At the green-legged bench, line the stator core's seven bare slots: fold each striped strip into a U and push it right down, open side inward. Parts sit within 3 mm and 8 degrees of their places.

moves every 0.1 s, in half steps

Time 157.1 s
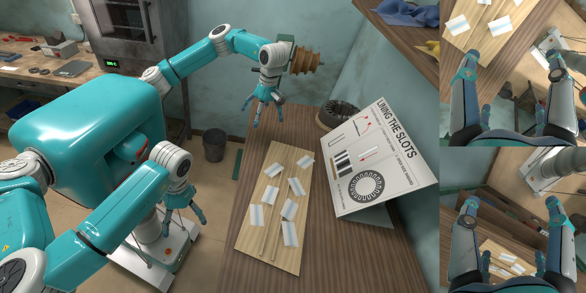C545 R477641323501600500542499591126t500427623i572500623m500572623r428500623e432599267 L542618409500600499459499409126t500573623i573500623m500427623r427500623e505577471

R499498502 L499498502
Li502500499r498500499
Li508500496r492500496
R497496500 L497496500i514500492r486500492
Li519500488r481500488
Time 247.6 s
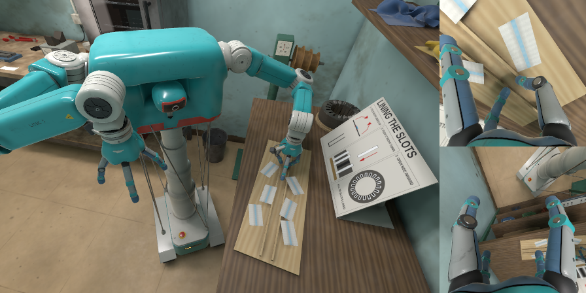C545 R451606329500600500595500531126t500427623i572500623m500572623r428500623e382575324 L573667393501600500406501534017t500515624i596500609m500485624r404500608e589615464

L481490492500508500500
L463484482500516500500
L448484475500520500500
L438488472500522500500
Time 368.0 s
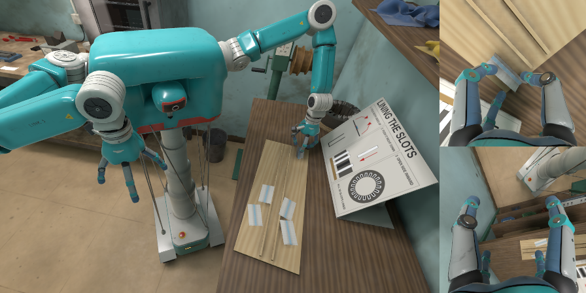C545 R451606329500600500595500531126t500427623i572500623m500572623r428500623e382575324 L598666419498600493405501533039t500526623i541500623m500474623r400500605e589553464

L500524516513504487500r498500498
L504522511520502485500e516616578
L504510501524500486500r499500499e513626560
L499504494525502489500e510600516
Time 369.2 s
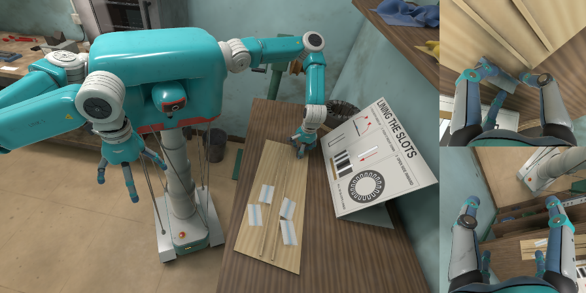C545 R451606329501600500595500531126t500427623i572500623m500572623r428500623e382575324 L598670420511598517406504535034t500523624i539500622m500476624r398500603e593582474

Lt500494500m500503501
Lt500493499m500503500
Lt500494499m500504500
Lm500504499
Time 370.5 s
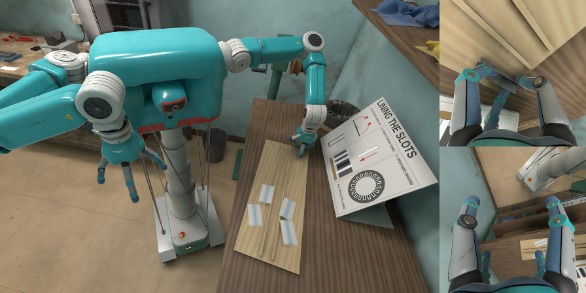C545 R451606329501600500595500531126t500427623i572500623m500572623r428500623e382575324 L598670420511598517406504535018t500515623i540500622m500484623r398500603e593582474

L502500507488500505500m500503499
L501498508486500504500m500501500
L499498504489500504500
L499498502491500505500
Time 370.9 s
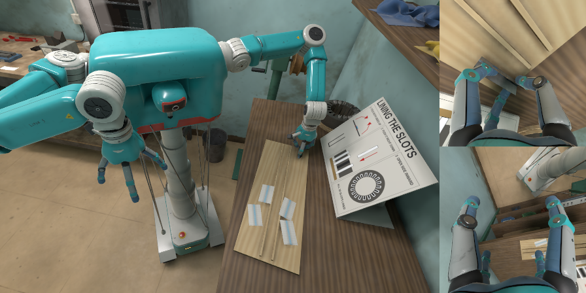C545 R451606329500600500595500531126t500427623i572500623m500572623r428500623e382575324 L598671421508599508406504535017t500515623i540500622m500485623r398500603e592576476

L500496500489500504500
L498496499490500502500
L497496497493500502500
L497498497496500502500
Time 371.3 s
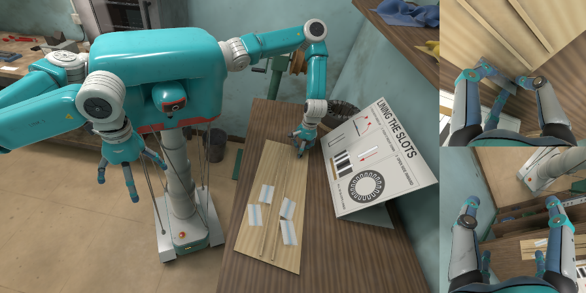C545 R451606329500600500595500531126t500427623i572500623m500572623r428500623e382575324 L598670420506600502406505534017t500515623i540500622m500485623r398500603e591571475

L498498496
L500498497499500502500
hold
hold
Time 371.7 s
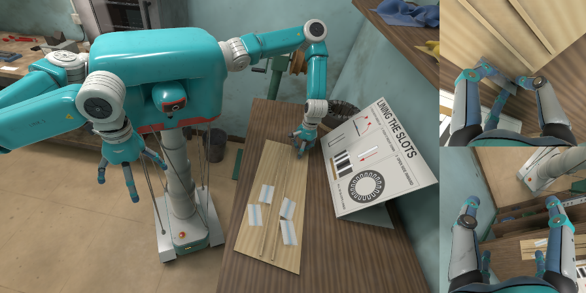C545 R451606329500600500595500531126t500427623i572500623m500572623r428500623e382575324 L598671419505600501406504534017t500515623i540500622m500485623r398500603e591572475

hold
L499498502i507500500
hold
Li507500500
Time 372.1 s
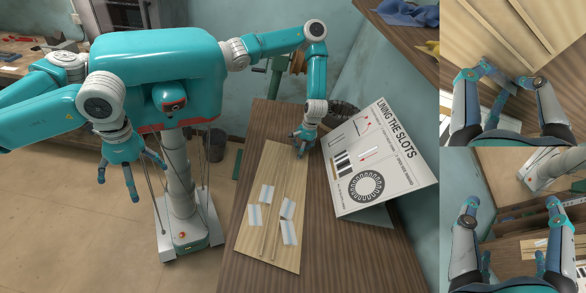C545 R451606329500600500595500531126t500427623i572500623m500572623r428500623e382575324 L598671419505600501406504534017t500515623i545500622m500485623r398500603e591572475

Li507500500
Li507500500
Li507500500
Li507500499
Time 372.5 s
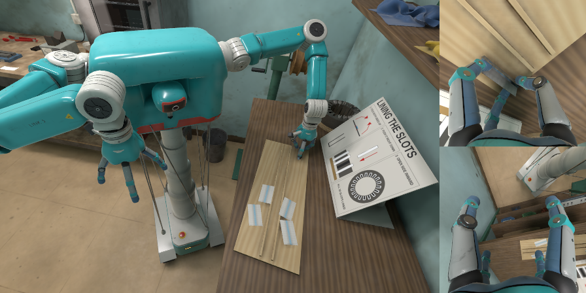C545 R451606329500600500595500531126t500427623i572500623m500572623r428500623e382575324 L598671419505600501406504534017t500515623i551500622m500485623r398500603e591572475

Li507500499
Li507500499
Li507500499
Li507500499
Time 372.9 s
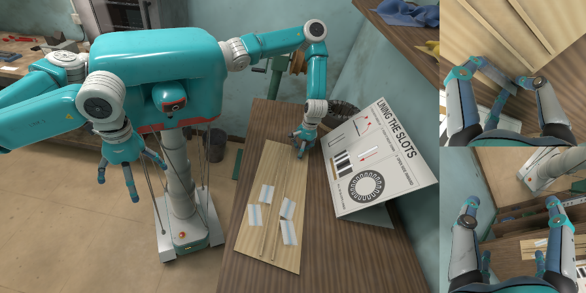C545 R451606329500600500595500531126t500427623i572500623m500572623r428500623e382575324 L598671419505600501406504534017t500515623i560500621m500485623r398500603e591572475

Li507500498
L499498502497500500500i507500498
L499498504489498504500i507500498e496478499
L499498504482498509500i507500498e492476509
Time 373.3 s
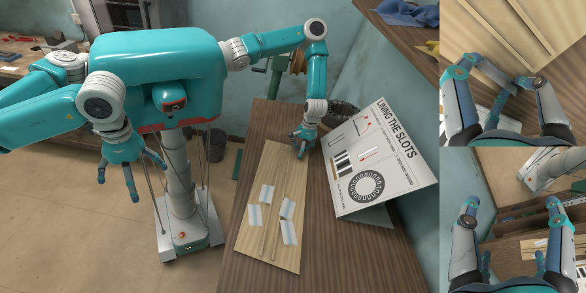C545 R451606329500600500595500531126t500427623i572500623m500572623r428500623e382575324 L598671419503600497406504534017t500515623i568500620m500485623r398500603e591570475

L502498504485500508500i507500498
L502500501491502505500i507500497e495512522
Li507500497
Li506500498
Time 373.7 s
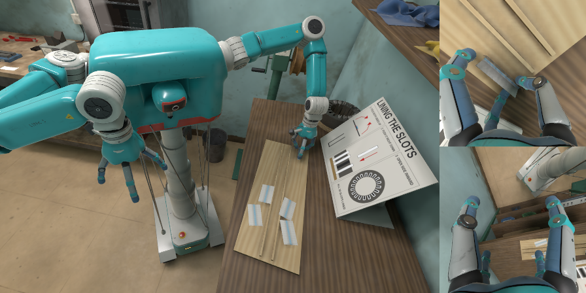C545 R451607329500600500595500531126t500427623i572500623m500572623r428500623e382575324 L598671419499599490406503534017t500515623i577500617m500485623r398500603e590570479

hold
Li503500499
L500496503t500496500i503500499m500503500
Li503500499
